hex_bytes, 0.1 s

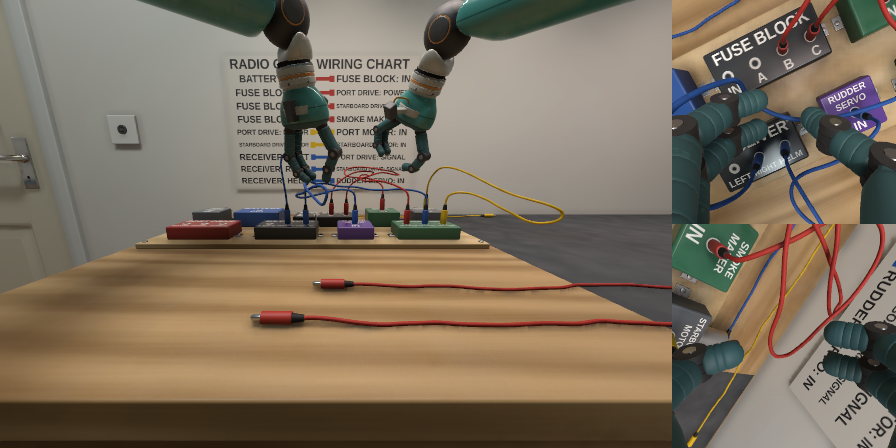R 133 -28 539, -19 82 53, -59 -53 61, 50, tips 0 -35 132, 12 32 132, -12 33 132. L -38 1 449, 15 94 30, 88 1 -48, 22, tips 0 20 145, 12 -19 146, -12 -19 146. Base. Head 0 13. Camera 124, 0 22 98, 100 0 0

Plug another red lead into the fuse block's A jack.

7FD7EE7A88008008009AB800800800800800800800800800800800800800800800D20800800800800800800800800800800800800800800
